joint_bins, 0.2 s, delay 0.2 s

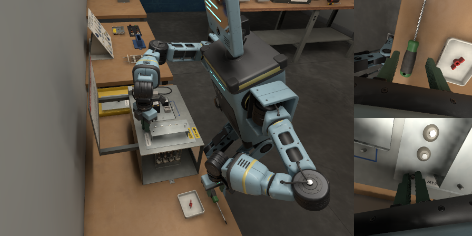R joints 122 0 -95 74 99 -87 -135, 505 63 976, -1 0 -100, -47 88 0, 10. L joints 105 86 -110 139 -107 76 -31, 258 354 821, -15 0 -99, 99 7 -15, 50. Torso joints 422. Base. Camera 618 822 1715, -24 -71 -66, -96 27 6

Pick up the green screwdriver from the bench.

132 127 122 127 133 131 218 0 128 128 128 128 128 128 128 115 128 128 128 128
